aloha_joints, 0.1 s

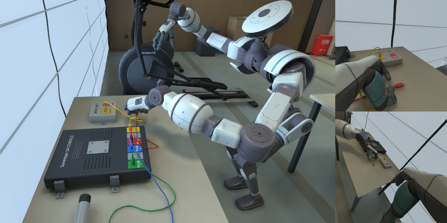R joints 126 82 -57 118 -80 81 -171, 603 -382 289, 0 0 -100, 87 50 0, 119, tips 21 -14 152, 30 130 154, 6 130 154. L joints 102 42 -65 99 69 -51 54, 837 27 34, -10 -56 -82, -98 18 0, 9, tips 24 -37 133, 26 -79 135, 9 -54 93. Torso joints 271. Base. Camera 947 1106 635, -22 -85 -48, -97 22 5
[1.786, 0.738, -1.142, 1.729, 1.212, -0.892, 0.946, 0.08, 0.024, -0.037, 0.133, 0.026, -0.079, 0.135, 0.009, -0.054, 0.093, 2.197, 1.434, -1.000, 2.066, -1.395, 1.418, -2.980, 1.00, 0.021, -0.014, 0.152, 0.030, 0.130, 0.154, 0.006, 0.130, 0.154, 0.271, 0.000, 0.000, 0.000]

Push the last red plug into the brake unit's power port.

[1.785, 0.732, -1.144, 1.728, 1.204, -0.893, 0.953, 0.08, 0.024, -0.037, 0.133, 0.026, -0.079, 0.135, 0.009, -0.054, 0.094, 2.197, 1.434, -1.001, 2.065, -1.396, 1.418, -2.980, 1.00, 0.021, -0.014, 0.152, 0.030, 0.130, 0.154, 0.006, 0.130, 0.155, 0.271, 0.000, 0.000, 0.000]
